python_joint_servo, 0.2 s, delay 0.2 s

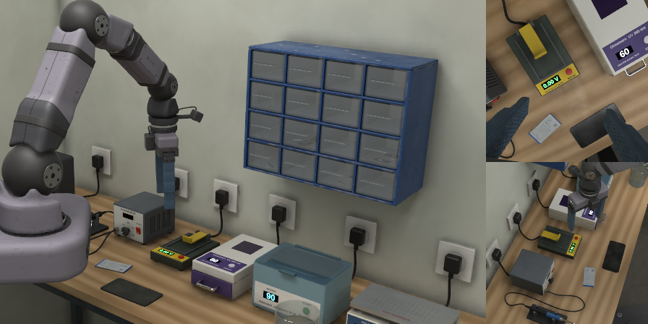R joints -51 24 104 -2 51 47, 326 322 200, 3 0 -100, 10 -99 0, 104. Torso joints 910. Camera 223 -1215 772, 18 94 -30, 98 -17 4
arm.servo_j([-0.896, 0.419, 1.817, -0.031, 0.888, 0.812])
arm.gripper.move(0.104)
torso.move(0.910)

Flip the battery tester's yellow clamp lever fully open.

arm.servo_j([-0.903, 0.603, 1.745, -0.091, 0.679, 0.524])
arm.gripper.move(0.071)
